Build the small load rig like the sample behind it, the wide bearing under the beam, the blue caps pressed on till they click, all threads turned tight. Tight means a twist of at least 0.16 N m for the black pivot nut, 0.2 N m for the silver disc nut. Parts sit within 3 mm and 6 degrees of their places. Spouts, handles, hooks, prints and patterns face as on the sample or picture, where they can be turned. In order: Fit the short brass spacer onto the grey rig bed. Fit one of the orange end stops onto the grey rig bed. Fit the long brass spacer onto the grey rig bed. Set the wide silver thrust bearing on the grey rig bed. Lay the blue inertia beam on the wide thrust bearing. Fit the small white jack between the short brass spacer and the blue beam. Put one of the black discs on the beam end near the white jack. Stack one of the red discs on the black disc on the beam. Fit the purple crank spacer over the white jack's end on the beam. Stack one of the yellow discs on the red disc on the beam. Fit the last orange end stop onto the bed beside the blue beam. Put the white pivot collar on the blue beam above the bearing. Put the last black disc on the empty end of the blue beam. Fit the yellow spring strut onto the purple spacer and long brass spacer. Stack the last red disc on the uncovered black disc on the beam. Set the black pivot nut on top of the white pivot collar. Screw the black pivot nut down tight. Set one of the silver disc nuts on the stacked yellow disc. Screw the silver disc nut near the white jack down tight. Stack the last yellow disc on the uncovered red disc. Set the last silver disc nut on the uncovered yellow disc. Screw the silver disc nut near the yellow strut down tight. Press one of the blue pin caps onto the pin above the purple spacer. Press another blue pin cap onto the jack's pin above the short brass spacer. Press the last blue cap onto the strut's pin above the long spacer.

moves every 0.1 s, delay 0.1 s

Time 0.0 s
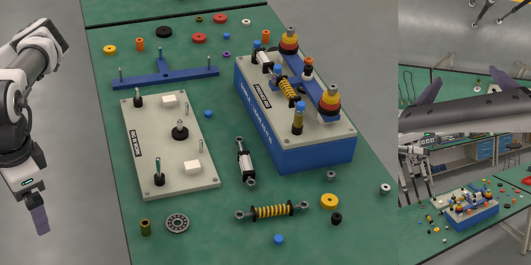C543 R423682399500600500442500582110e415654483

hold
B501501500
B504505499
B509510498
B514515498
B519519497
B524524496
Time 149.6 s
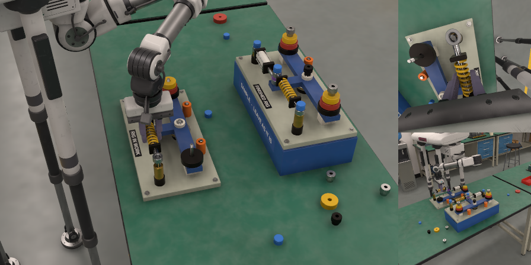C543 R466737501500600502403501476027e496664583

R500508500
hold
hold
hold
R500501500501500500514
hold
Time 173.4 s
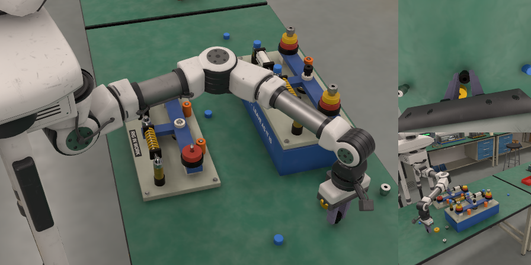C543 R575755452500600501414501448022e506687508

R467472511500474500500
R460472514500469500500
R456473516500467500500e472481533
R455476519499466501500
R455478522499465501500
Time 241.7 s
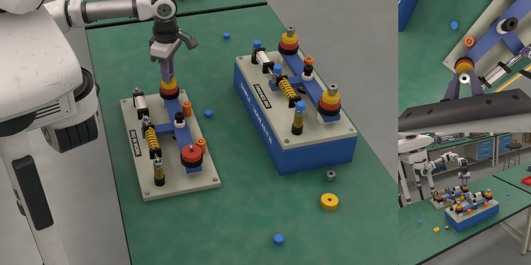C543 R473732559499600501456500410022e385682546

R500500499500557500500
R500500498500557500500
R500500498500557500500
R500500498499557500500e501496500
R500500498499558501500e501492500
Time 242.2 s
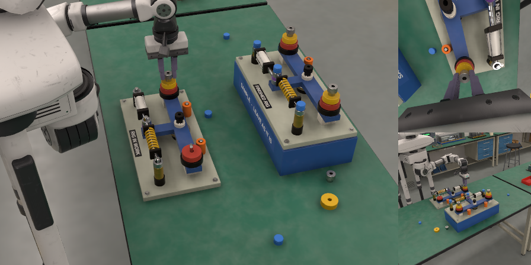C543 R473732560500600501401500488022e385686547

R500500498500558500500
R499500498500557500500
R499500498500553501511
R500500498500535501500
R500500499500512500500
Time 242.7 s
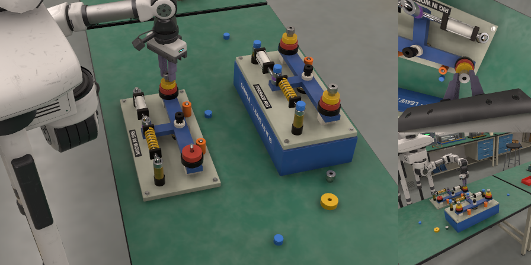C543 R473732559499600501433499574023e385686547

R500500499500481500500
R500500500500458500500
R500500500500446500500
R500500500500443500500
R500500500500443500500
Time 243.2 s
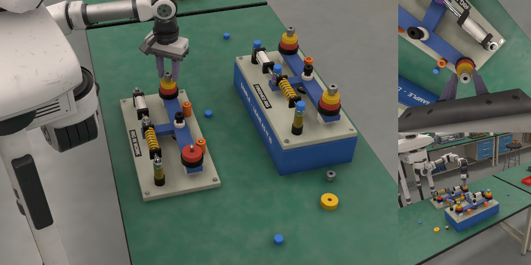C543 R473732559500600501405499531033e385685547

R500500500500443500500
R500500500500443500500
R500500500500443500500
R500500501500443500500
R500500500500443499500
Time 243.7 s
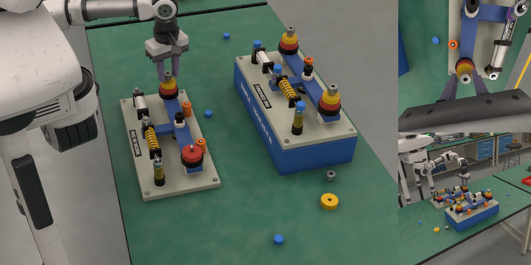C543 R473732559499600501422500437033e385679546

R500500500500443499500
R500500500500443500500
R500500500500443500500
R500500500500443500500
R500500500500443500500
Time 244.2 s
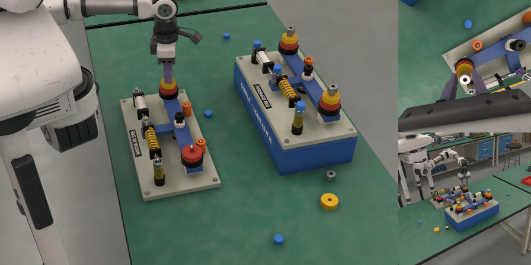C543 R473732559499600500510500401033e385673545

R500500500500443500500
R500500499500443500500
R500499500500443500500e501488496
R500500500500443500500
R500500500500443500500
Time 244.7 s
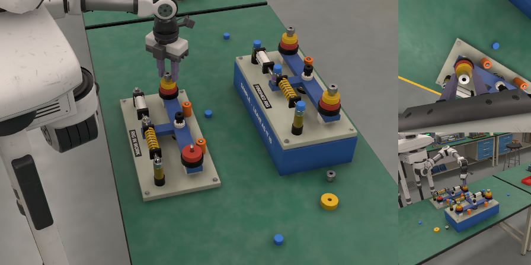C543 R473732559499600500589501454033e386666543

R500499500500443500500e501493498
R500500500500443500500e500502501
R500501500500443500500
R500500500500443500500e500504501
R500499500500443500500e499504501
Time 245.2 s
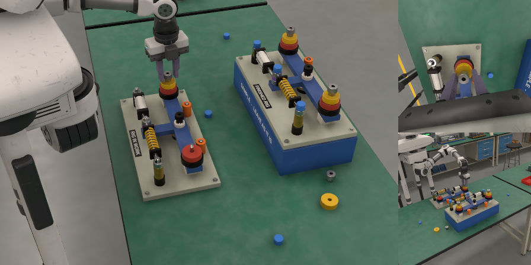C543 R473732559499600500587501550033e386663542

R500500500500447500467
R500500500500465500500
R500500499500485500500
hold
hold
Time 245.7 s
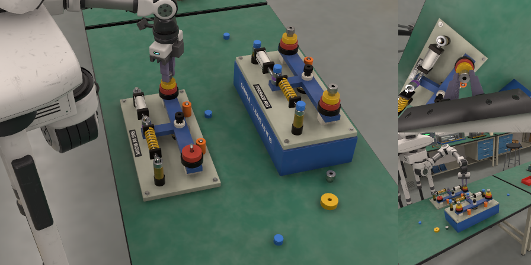C543 R473732559500600500542500591023e386662542

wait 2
R500500501500523500500
R501500501500545500500
R501500501500557500500e499519506
R500500501500558500500
R500500501500559500500
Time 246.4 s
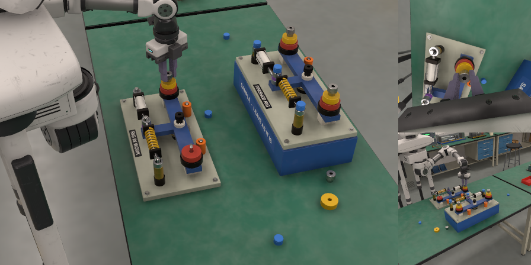C543 R473732559500600500580500560022e386666543

R500500501500559500500
R500500501500559500500
R500500501500559500500
R500500501500559500500
R501500501500559500500
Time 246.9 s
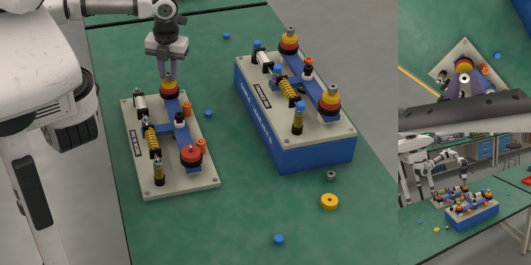C543 R473732559499600500593501464022e385673545

R501500501500559500500
R501500501500559500500
R501500500500559500500
R501500500500558500500
R501500500500558500500
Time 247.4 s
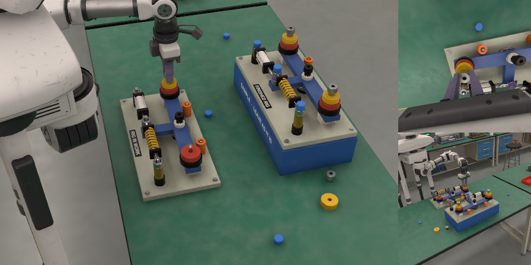C543 R473732559499600500518501402022e385679546

R501500499500559500500
R501500499500559500500
R501500499500559500500
R501500498500559500500e502512502
R501500498499559500500
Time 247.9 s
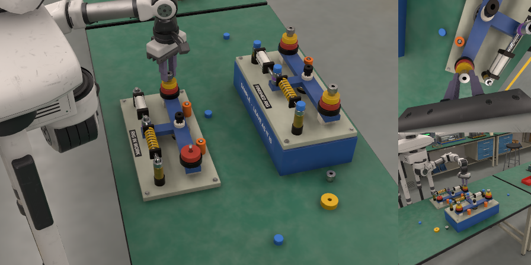C543 R473732560499600501426500432022e385684547

R500500498499559500500
R500500498500557500500e500492499
R500500498500549500500
R500500498500540500500
R500500498499534500500
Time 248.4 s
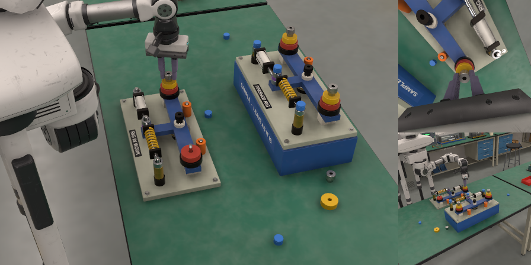C543 R474732560500600501403500522022e385685547

R500500498499531501500
R499500498500521501500
hold
hold
hold
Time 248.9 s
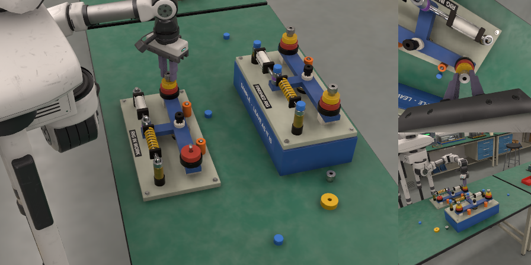C543 R474732559499600501420499560023e386686547

R500500498499504500500
R500500498499506500500
hold
R500500499500502500500
hold
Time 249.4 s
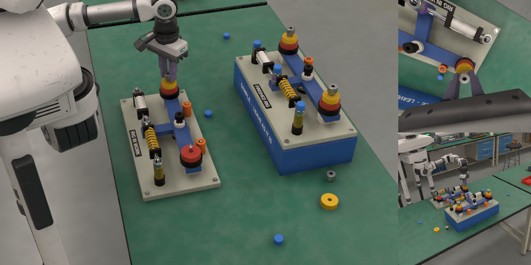C543 R474732559500600500423499564023e386687547

R500500499500501500500
hold
R500500499500502500500
R500500499500504500500
R500500499500506500500
R500500499500507500500
R500500499500507500500
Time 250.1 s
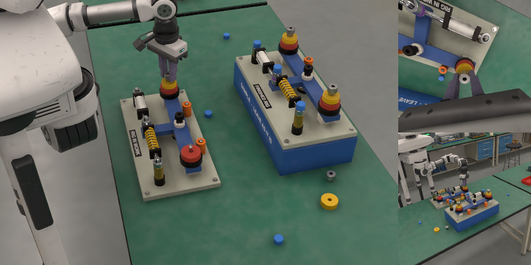C543 R473732559500600501426499568023e386687547

R500500500500507500500
R500500500500507500500
R500500500500507500500
R500500500500506500500
R501500500500506500500
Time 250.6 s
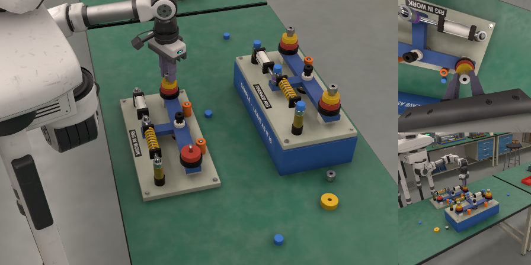C543 R473732559500600501435499576023e386687547

R501500500500507500500
R500500500500507500500
R500500499500507500500
R500500499500507500500
R500500500500507500500
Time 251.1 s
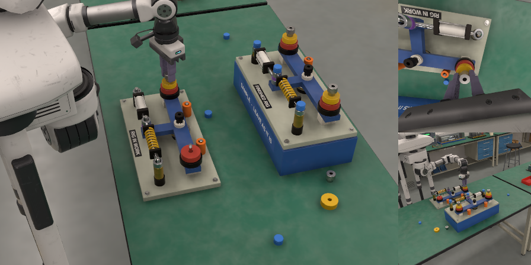C543 R473732559500600501443499582023e386687547

R500500500499506500500
R500500500500506500500
R500500500500507500500
R501500500500506500500
R500500500500499500500
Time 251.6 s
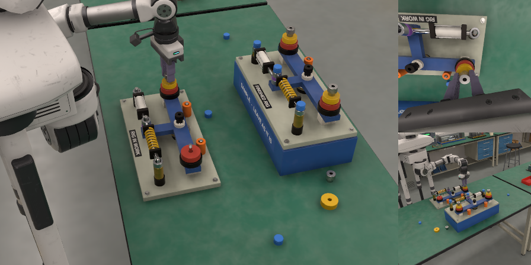C543 R473732559500600500452500588023e386688547

hold
hold
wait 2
R500500500500503500500
R500500499500506500500
hold
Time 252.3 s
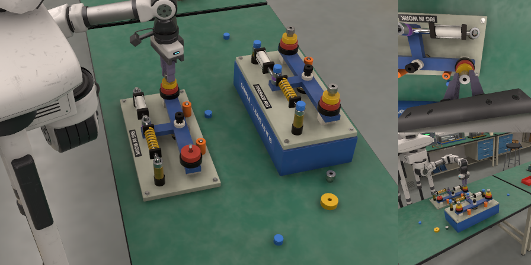C543 R473732559500600500452499587022e386688547

R500500499500503500500
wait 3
R499500499
hold
hold
R498500499
R497500498
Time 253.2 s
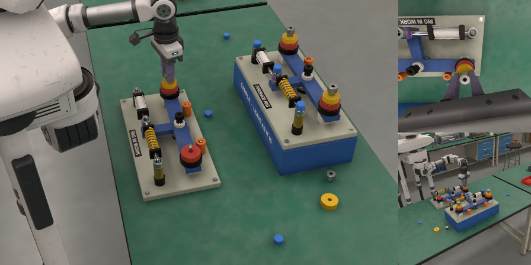C543 R473732559500600501455499589022e385688547

hold
hold
R499501499
hold
hold
R500500500500500500500
hold
hold
hold
R500500500500500500514
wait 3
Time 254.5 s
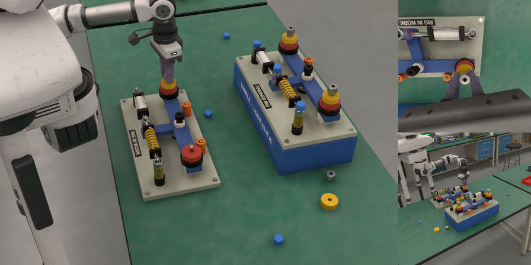C543 R473732559500600501455499590022e385688547

hold
hold
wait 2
R499496499
R499490499
R500480499e503485500
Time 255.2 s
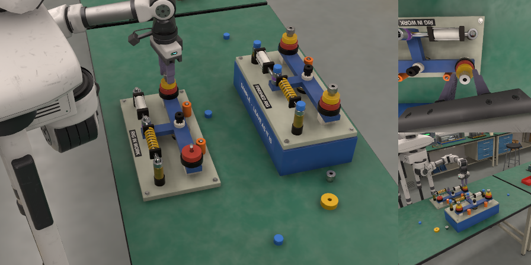C543 R473732559500600501455499590036e385688547

R503474498e503469498
R509474493e507467499
R517481488500499500500
R528495481499498500500
R536507475499497500500
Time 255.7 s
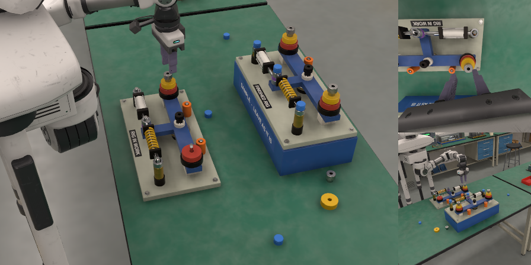C543 R476721556500600501455499589036e388677547

R538515473500497500500
R535515476
R527512482500498500500
R517508488
R508504494
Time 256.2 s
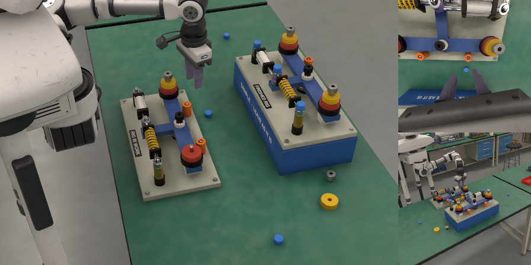C543 R493726545499600501451499587036e404676552

hold
hold
hold
B496498500
B485492500
B472484500
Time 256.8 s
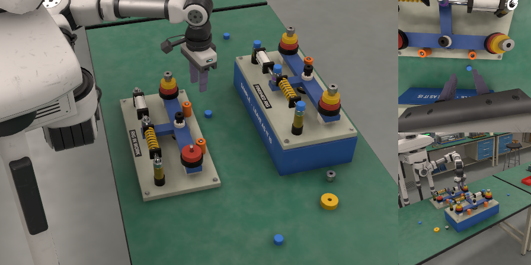C543 R495727543499600500451499587036e406676553

B464480500
B465481500
B476487500
hold
hold
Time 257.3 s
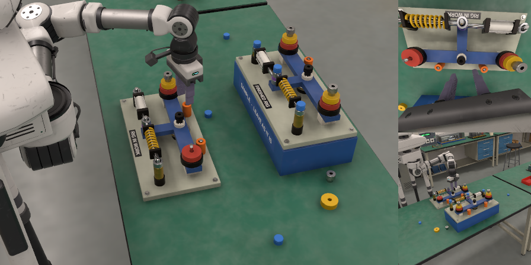C543 R485727528500600501451499587036e397676538

hold
hold
hold
hold
hold
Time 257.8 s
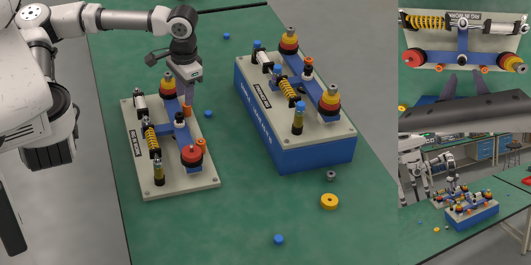C543 R486727529499600500451499587036e397676538

R501496499
R503492496
R508489489
R514488480500500500528
R522488469
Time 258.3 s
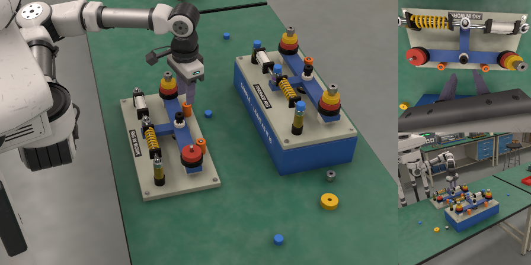C543 R487725527500600500451500587036e399675539

R528490461
R533495457
R536498456
R539502457
R541504459
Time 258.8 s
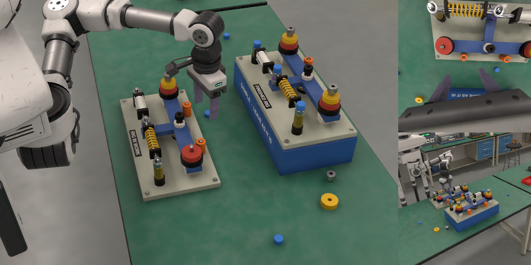C543 R501721508499600501451499587064e418670539

R543506461
R543508462
R544510465
R545513469
R547516472
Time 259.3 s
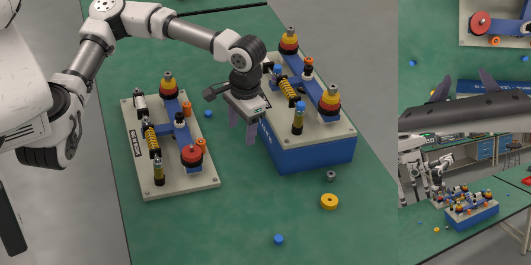C543 R523724488499600501451499587064e446668534

R548519473
R549521475
R549522477
R549523480500501499500
R549525483
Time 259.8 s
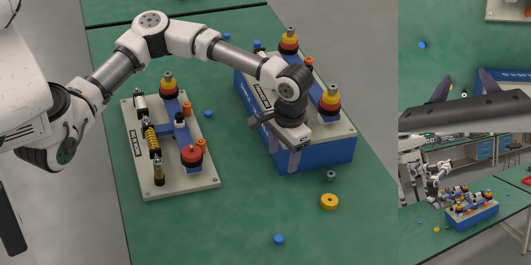C543 R547734475499600501451499587064e471674522

R548527486
R545529488
R538528491
R529525494
R518518497
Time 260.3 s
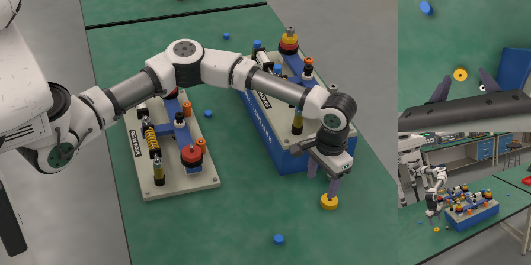C543 R570747467499600501451499587064e489683505

R509512499
R503506501
hold
R500500500
hold
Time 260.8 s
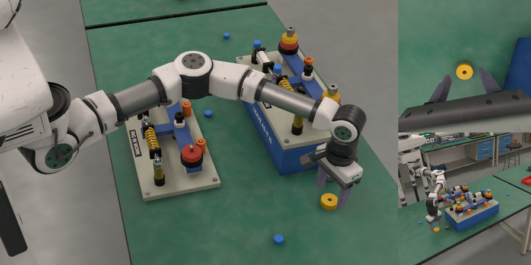C543 R575753467500600501451499587064e492687501

hold
R500503500
R500507500500500500490
R501513500
R501515500500500500478
R500514500
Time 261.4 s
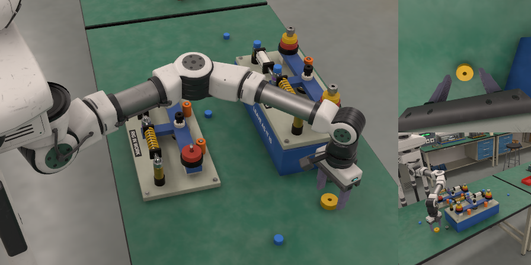C543 R575755467500600501451499587058e492688501

R500509500
R500504500
hold
R500500500500500500460
R500500500500500500460
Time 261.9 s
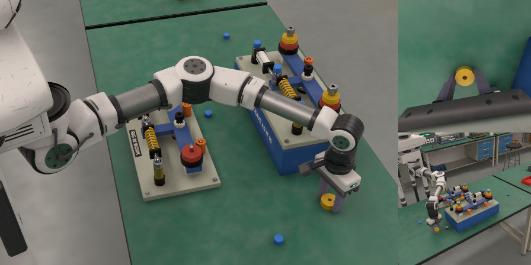C543 R575759466500600501451499587042e493690501

R500500500500500500490
R500500500500500500490
R500500500500500500490
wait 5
R500496500
R498492500
R490485499500501500500
R480480497500502500500
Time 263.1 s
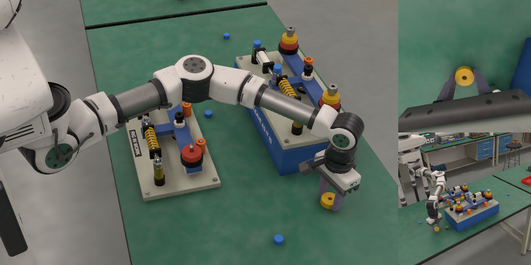C543 R574758466500600501451499587041e492689501

R467477496500503500500
R455478495500504501500
R447480497500504501500
R443482500500504501500
R442483504500504501500
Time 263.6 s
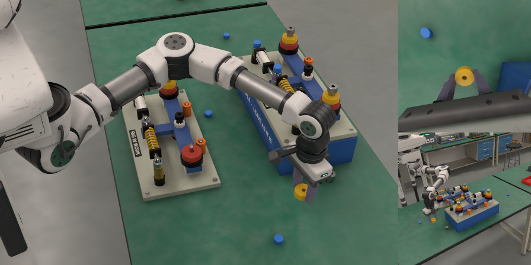C543 R554747465500600501457499590041e482682513

R443482506500505501500
R444482510499505501500
R445482513499505501500
R446482518500504501500
R447482522500504501500
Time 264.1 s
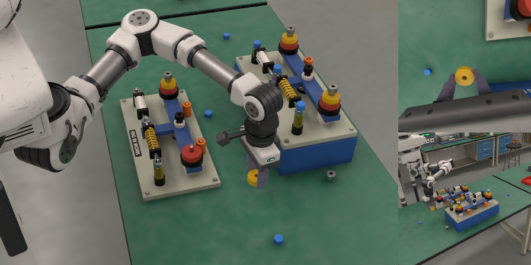C543 R526739469500600501464499593041e462675528

R448482526500505500500
R450482529499505500500
R452483531500505501500
R456485532500504501500
R463491529500504501500
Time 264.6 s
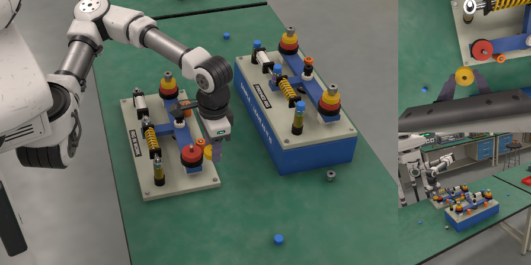C543 R501730483500600501472499596041e434671538

R472497524
R484502516500502500500
R493504508
R498504502
hold
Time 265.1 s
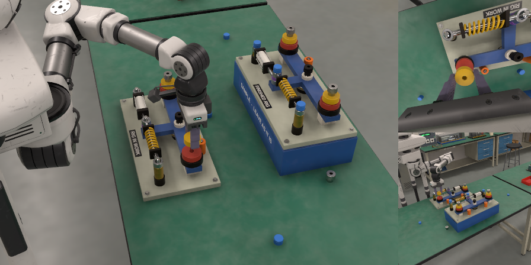C543 R491730491500600500475500597041e415673540

hold
R500499500
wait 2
R499501500
R499504500
R499507500
R499511500
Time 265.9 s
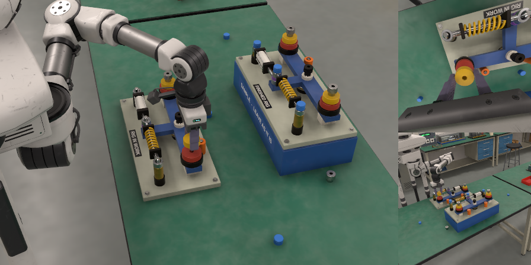C543 R490731491500600500475500597041e415674540

R500515500
R500515500
R500510500
R500505500
hold
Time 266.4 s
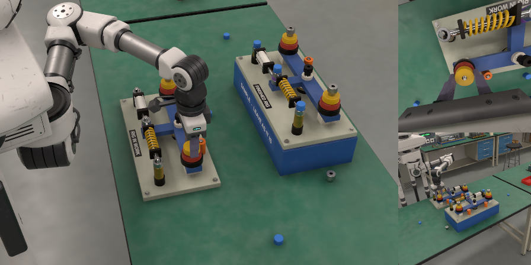C543 R490737491500600500475500597041e415677541

hold
hold
R500500500500500500513
hold
hold
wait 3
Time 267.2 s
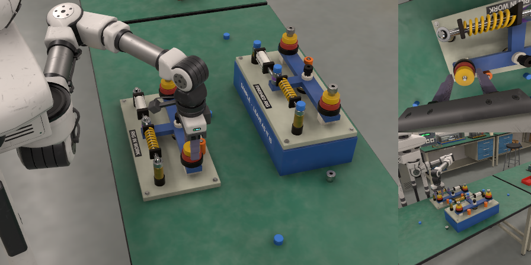C543 R490737491500600500475500597054e415677541

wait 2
R500495500
R501490500500499500500
R504485498501496501500
R509482495502493501500
R519484490503489500500
R527489486503485498492
